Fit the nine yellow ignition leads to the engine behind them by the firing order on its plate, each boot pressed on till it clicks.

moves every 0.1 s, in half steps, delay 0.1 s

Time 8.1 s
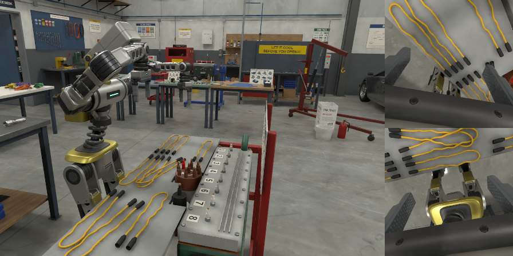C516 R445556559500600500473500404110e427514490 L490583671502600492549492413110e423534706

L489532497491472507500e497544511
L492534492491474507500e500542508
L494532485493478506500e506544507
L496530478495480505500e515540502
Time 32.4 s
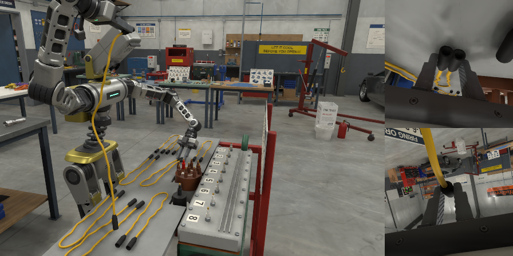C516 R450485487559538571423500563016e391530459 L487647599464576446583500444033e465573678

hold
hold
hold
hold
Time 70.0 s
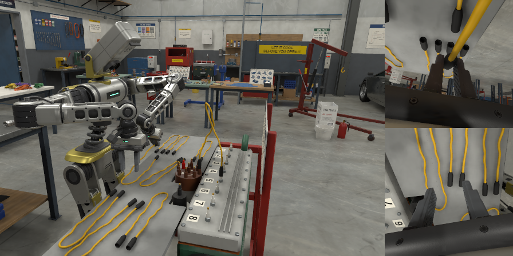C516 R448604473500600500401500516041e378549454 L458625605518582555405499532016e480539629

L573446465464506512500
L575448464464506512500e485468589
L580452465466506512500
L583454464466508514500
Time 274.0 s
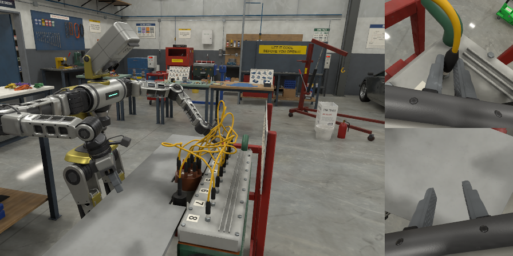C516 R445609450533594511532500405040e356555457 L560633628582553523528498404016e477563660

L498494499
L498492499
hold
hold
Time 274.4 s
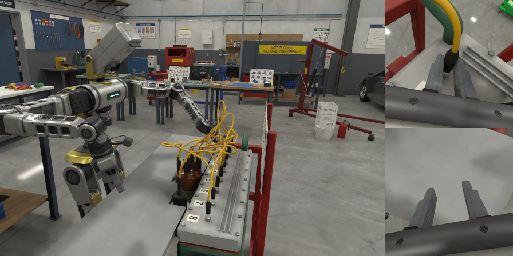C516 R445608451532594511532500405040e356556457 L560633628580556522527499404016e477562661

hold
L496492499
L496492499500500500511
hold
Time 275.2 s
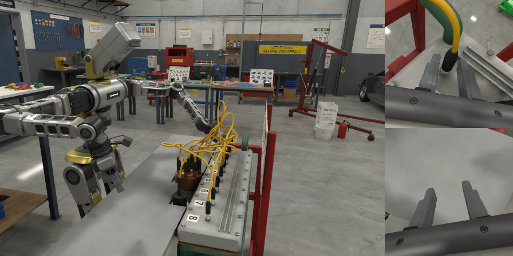C516 R445608451532594511532500405040e356555457 L560632628580556522527499404027e477561662

L466464489
L453444486
L446430484501500502509
L437430484498496509500e487456527
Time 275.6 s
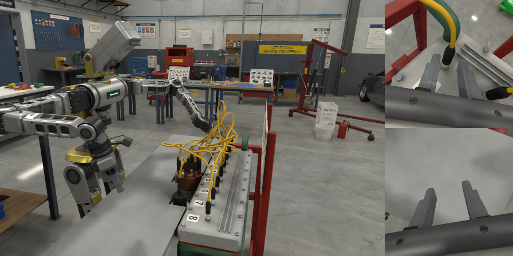C516 R445608451532594511532500405040e356554457 L552622626579557522527500404027e475554667

L434444487495490520518e490456515
L437468491491486527500
L442486493488484532512
L445494495487484535500
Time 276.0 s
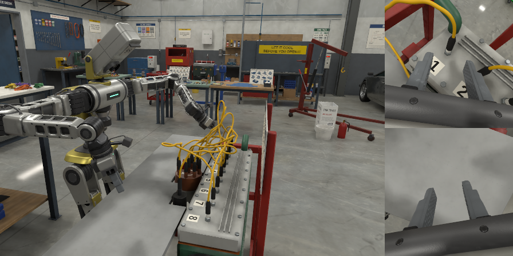C516 R445608450532594511532500405040e356556457 L538612623568569525534500406058e473547670

L446496494487484535509
L448498494486484533500
L452500493484484531500
L458504491482486532500e497494505
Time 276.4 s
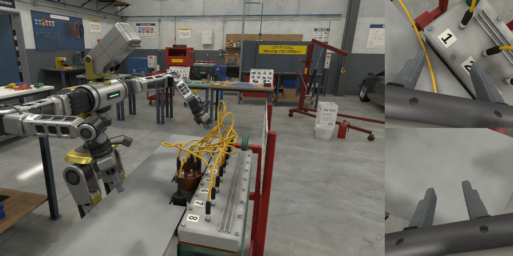C516 R445608450532594511532500405040e356556457 L527612622546586523545501411068e471546672

L464506489482486532500
L467510486482486532500
L469512486481486530503
L469510486481486530500
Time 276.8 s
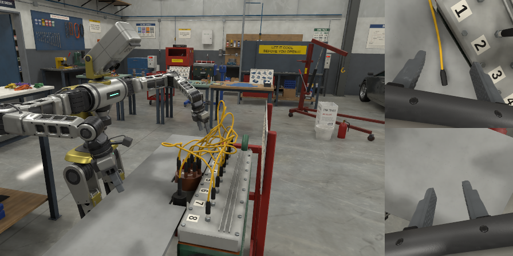C516 R445608450532594511532500405040e356555457 L518613619519597513555500417071e471546673

L469510486479486531500
L471512485477486529500
L471512485476486527500
L475512486476486527500
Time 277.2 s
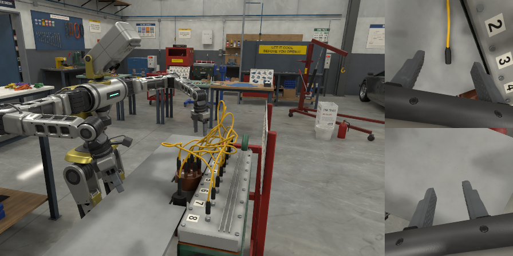C516 R445608451532594511532500405040e356555457 L512615616499600500563500422071e471549674

L480514487476486527500
L486518485476488527500
L492520486474490526500
L493520483474490526500
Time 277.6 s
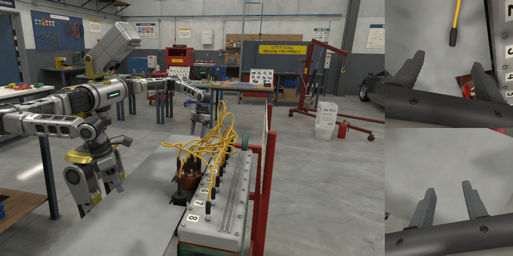C516 R445608451532594511532500405040e356555457 L508619613480596481570501428071e470555675

L494522485474488526500
L494526485473488524500
L494534487473490522500
L497546490482494516500e503530489
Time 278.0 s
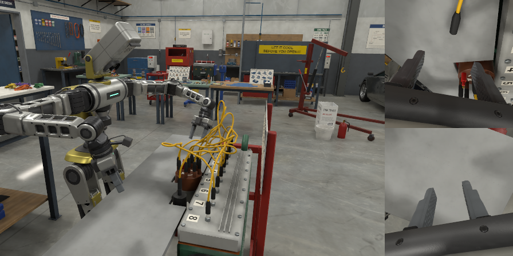C516 R445608451532594511532500405040e356555457 L507625609464583458576500435071e470562674

L498550494490496509500e504524486
L499532496
hold
L500502500
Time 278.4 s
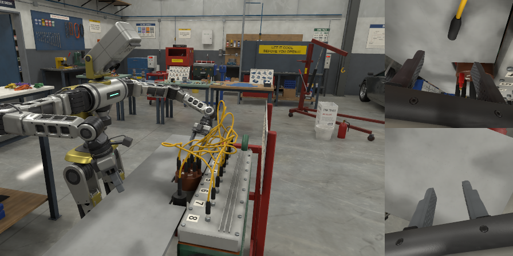C516 R445608451532594511532500405040e356555457 L507632608461580454577501436071e471565672

hold
L498504501500500500477
L495524497501500498500
L492546492503498497476
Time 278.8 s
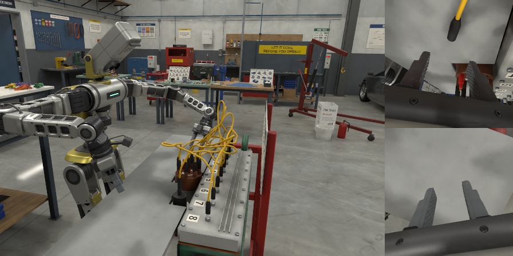C516 R445608451532594511532500405040e356555457 L506634608462580454577500436048e471566672

L491558490
L494556493501498498500
L497548497501498498500
L500536500
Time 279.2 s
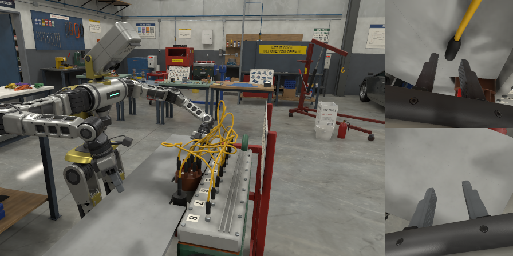C516 R445608451532594511532500405040e356555457 L505646607464581455578500438032e471572670

L500520500
hold
L500500500
L500500500500500500468
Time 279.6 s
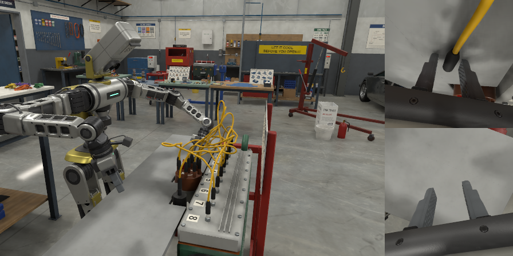C516 R445608451532594511532500405040e356555457 L505648607464582455578500438032e471573669

hold
hold
hold
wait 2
L500472500
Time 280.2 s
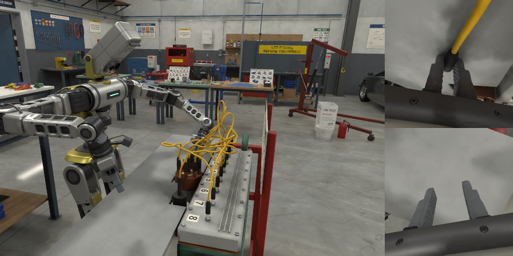C516 R445608451532594511532500405040e356555457 L505648607464582455578500438016e471573669

L500442500502502499500e502468514
L499424496507508496500e505454511
L493424490510518491500e507452504
L490434488513524488500
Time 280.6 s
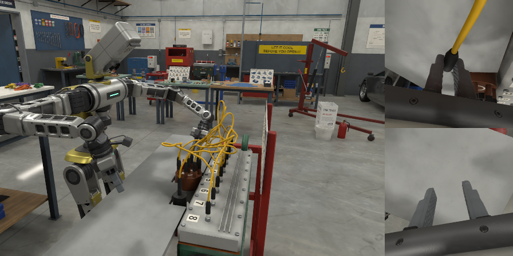C516 R445608451532594511532500405040e356555457 L504634606464585461574500433016e472564671

L490448486517528485500
L489454484516530483500
L489456484515530481500
L489456484513530480500
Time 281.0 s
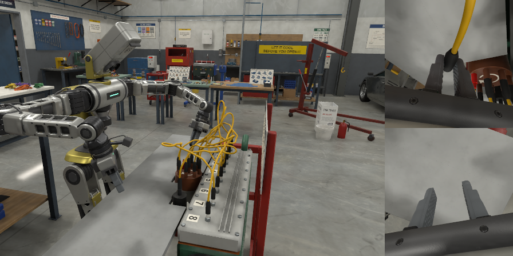C516 R445608451532594511532500405040e356555457 L502623603469593478558500419016e474557669

L489460484513530480500
L491464484511530480500
L491468484511530478500
L489472484509530479500e503470489
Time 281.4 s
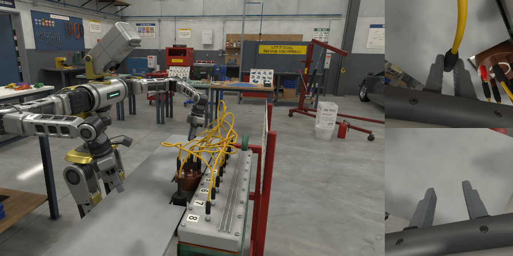C516 R445608451532594511532500405040e356555457 L500615599481598492538500408016e475551666

L489476484509530479500e502470491
L491480484506528478500
L489486484506528476500
L489490484504530476500
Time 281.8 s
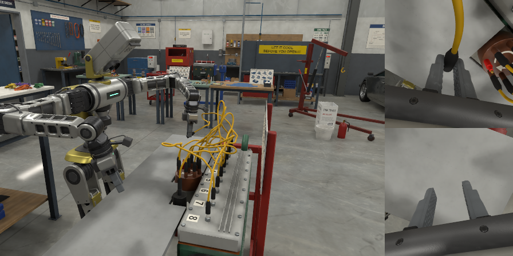C516 R445608451532594511532500405040e356555457 L498611596497600500518501402016e476546663

L491494482502530477500
L491498482500530477500
L491498484500530477500
L489498484500528477500
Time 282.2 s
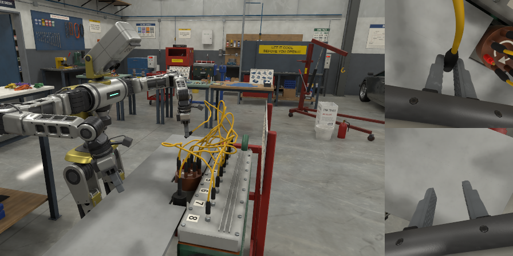C516 R445608451532594511532500405040e356555457 L495610592515599499495500400016e476544663

L489500484497528476500
L489502484495530476500
L491500484494530477500e495496505
L491500482494530477500
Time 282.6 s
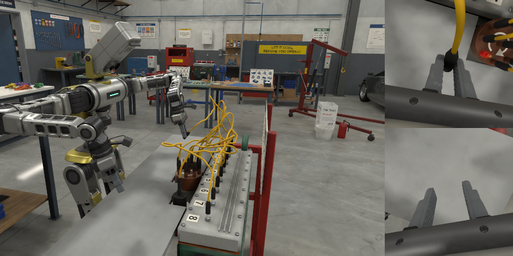C516 R445608451532594511532500405040e356555457 L493610589531595491473500404016e475544664

L489500482492530477500
L489502482490530480500
L489504484490528480500
L489504484488528479500
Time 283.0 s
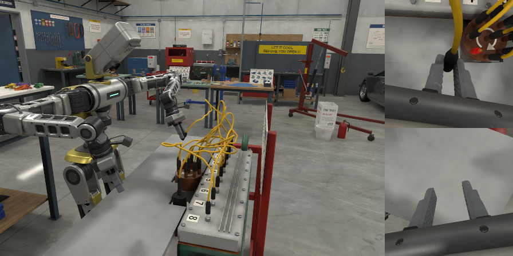C516 R445608451532594511532500405040e356555457 L491611585543588477453500412016e474545667

L489504482488530478500
L489504482486530481500
L489506482484530482500
L489506482484530482500e485520527
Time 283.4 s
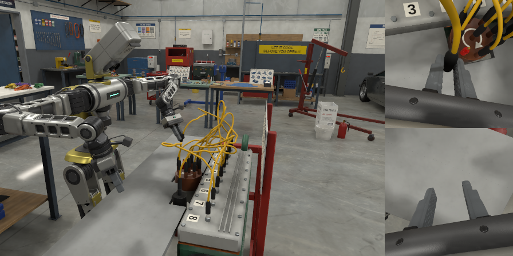C516 R445608451532594511532500405040e356555457 L489612581548577458434500425016e471550673

L489504482483528482500
L489504482481528485500
L491508482482528486500
L497524476484526488500
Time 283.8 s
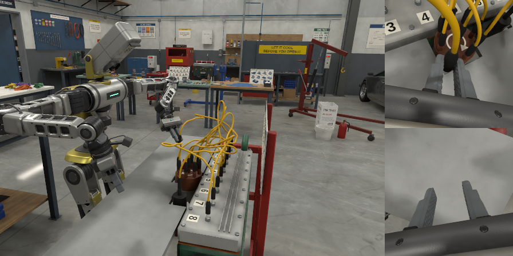C516 R445608451532594511532500405040e356555457 L486613577545565439420499440016e468556679

L504542470487522489500
L514548461492512494500
L523544456497504497500
L525532456
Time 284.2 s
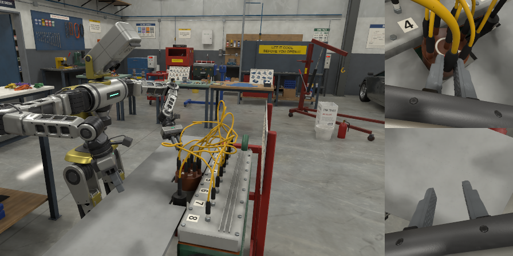C516 R445608451532594511532500405040e356555457 L489622569542558430414500449016e470565675

L523516462500500500500e523506456
L514506477
hold
hold
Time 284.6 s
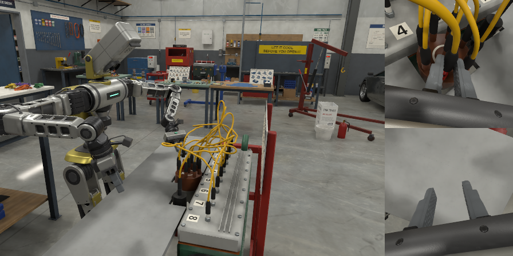C516 R445608451532594511532500405040e356555457 L492625564542558430414500449016e473565669

hold
hold
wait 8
L500508500
L500518500502500499500
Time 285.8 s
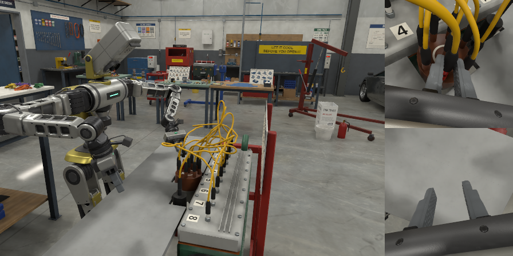C516 R445608451532594511532500405040e356555457 L492625564542558430414500449016e473566669

L499520498
L500520500
L500518500
L498516501
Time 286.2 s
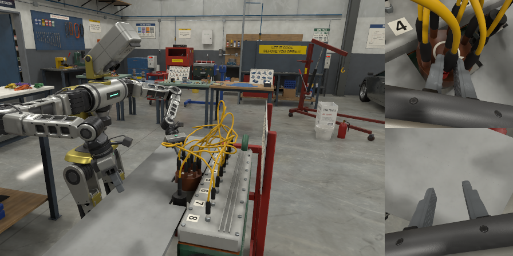C516 R445608451532594511532500405040e356555457 L492629564542559431414501449016e473569668

L498516501
L499518502
hold
hold
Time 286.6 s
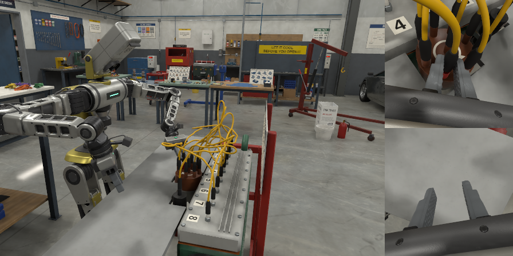C516 R445608451532594511532500405040e356555457 L492631563542557430414501449016e472571668

hold
L499526502
L499540502
L497544503
L497550503
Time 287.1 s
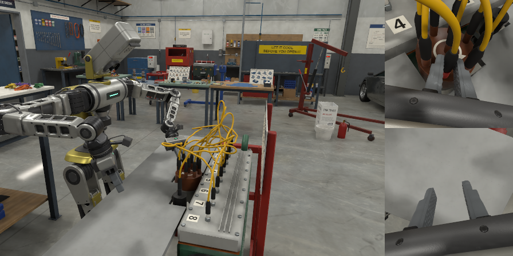C516 R445608451533594511532500405040e356555457 L493632563543556429414502449016e471574669

L497552503
L497548503
L497550503
L497546503
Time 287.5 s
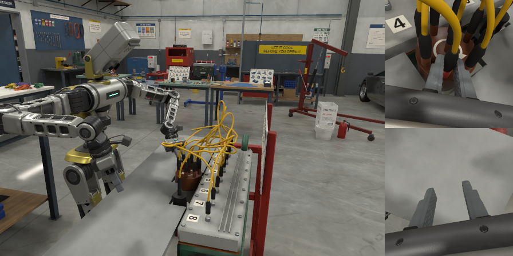C516 R445608451533594511532500405040e356555457 L493633563543555428414502449016e471575669

L497534503
L497520503e509488489
L497508503e511480489
L497498503e509480493
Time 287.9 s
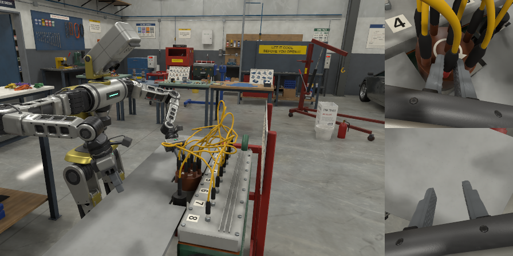C516 R445609450532594511532500405040e356555457 L493633563543556429414501449016e472573668

L497496503e505484496
Le503490497
hold
hold
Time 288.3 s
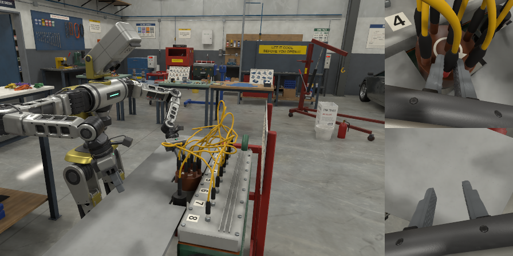C516 R445609450532594511532500405040e356555457 L493633563542558430414500449016e472572668

L497496503500500500511
hold
hold
hold
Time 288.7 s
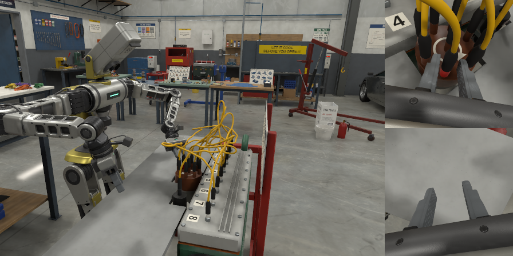C516 R445608451532594511532500405040e356555457 L492632564542558430414500449027e472571668

L499498502
L490482515
L482466532502500501500
L472450549508500506500
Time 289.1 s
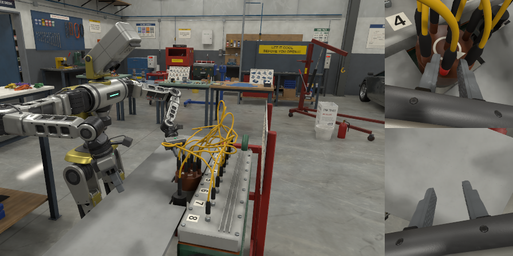C516 R445608450532594511532500405040e356555457 L491630566542558430414500449027e471568672

L467440561515500510505e484416546
L466440572523500514500
L468446579530500517509
L473458582533500520500e460424542
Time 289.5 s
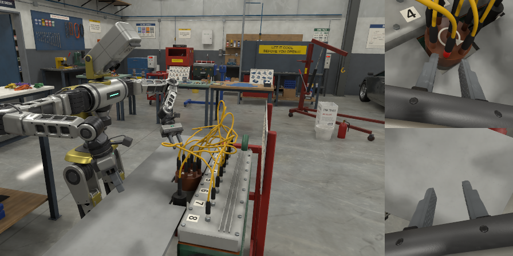C516 R445608450532594511532500405040e356555457 L484617580537570439414500449041e465550682

L477468581535500519508e457456541
L480476578535498521500e463472537
L484478577533496522504e468476526
L490482575533492520500e474478520
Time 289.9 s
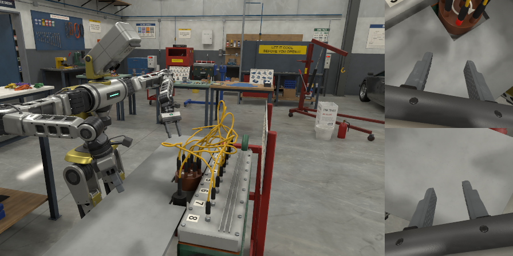C516 R445608451532594511532500405040e356555457 L479610597526587458415500448053e457542690

L496488574531486521503e481484514
L500490573529482521500
L503492572529480521503
L505494569527480522500e494500502
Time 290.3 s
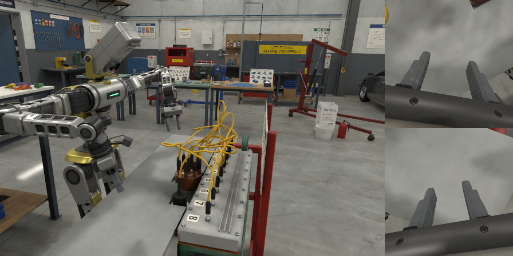C516 R445608451532594511532500405040e356555457 L478608613515597480421500439059e453540693

L504494565525482522500e495508505
L502494553521484517500
L501496541516488512500
L502500522508494508500
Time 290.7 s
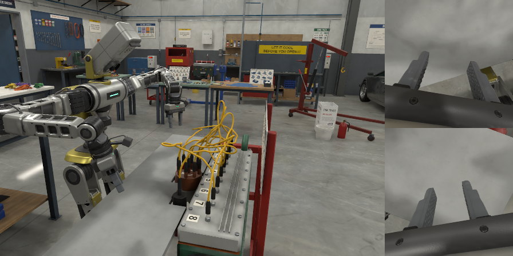C516 R445608451532594511532500405040e356555457 L479606626502600498429500429059e452541694

hold
L500500500
hold
hold
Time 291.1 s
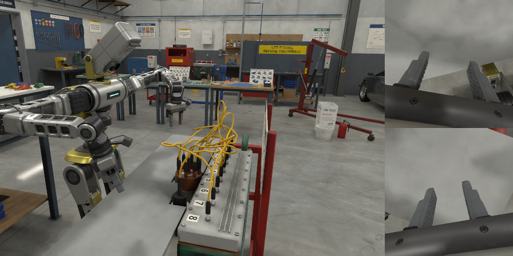C516 R445608451532594511532500405040e356555457 L479606628500600500430500428059e452541694

hold
hold
hold
hold
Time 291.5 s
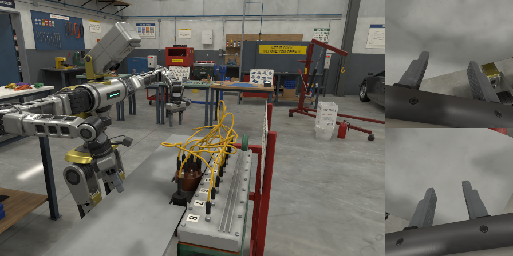C516 R445608451532594511532500405040e356555457 L479606627500600500430500428059e452541694

hold
hold
hold
hold
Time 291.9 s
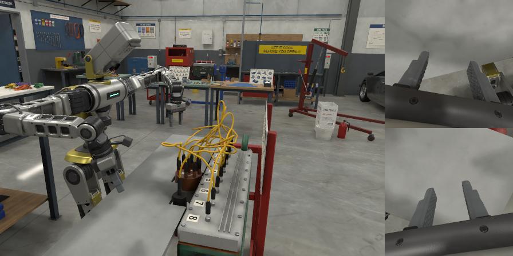C516 R445608451532594511532500405040e356555457 L479606627500600500430500428059e452541694

done
